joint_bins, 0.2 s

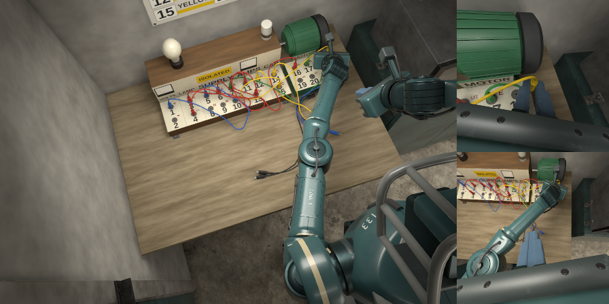R joints 149 26 -104 109 -67 76 64, 400 -41 1260, 53 8 -84, 26 -96 8, 0. L joints 79 -23 -90 15 -118 34 29, 712 -142 949, 70 -30 -65, -38 -92 1, 11. Torso joints 411. Base. Camera 80 329 2051, 34 -3 -94, -30 -95 -8

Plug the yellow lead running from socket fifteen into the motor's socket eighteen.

128 128 128 128 128 128 128 0 130 147 120 162 117 133 151 0 128 128 128 128
